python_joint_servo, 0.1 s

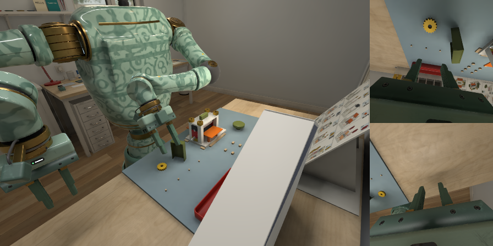R joints 104 87 -108 118 113 -95 65, 368 -427 159, 0 0 -100, -9 -100 0, 34. L joints 68 -10 -94 97 75 -128 -35, 380 -128 112, 53 -2 -84, 6 100 1, 48. Torso joints 328. Base. Camera 739 -423 450, -61 63 -49, 74 67 -7
right.servo_j([1.810, 1.516, -1.888, 2.064, 1.976, -1.656, 1.140])
right.gripper.move(0.034)
left.servo_j([1.192, -0.172, -1.644, 1.700, 1.315, -2.227, -0.619])
left.gripper.move(0.048)
torso.move(0.328)
base.move(0.000, 0.000, 0.000)

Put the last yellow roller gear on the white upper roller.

left.servo_j([1.175, -0.197, -1.718, 1.658, 1.118, -2.079, -0.741])
